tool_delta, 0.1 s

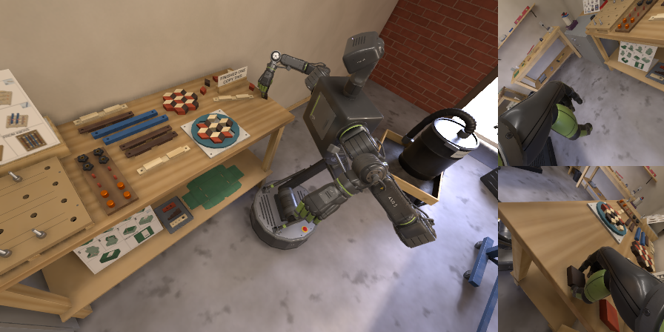R 223 860 1269, 0 100 -1, -45 0 -89, 18, tips 15 23 124, 15 70 126, 7 43 74, -10 40 66, -22 39 59. L 258 606 307, -1 100 0, 89 1 45, 29, tips 14 -16 124, 15 -77 125, 6 -43 74, -10 -41 66, -21 -39 59. Base. Camera 889, 11 79 61, 99 -14 0

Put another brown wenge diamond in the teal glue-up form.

R500500499500500500483t501512497i502488497m500500497r500500497l501500497 L500500500500500500499t500501500i500500500m500500499r500500499l499500499 B500500500
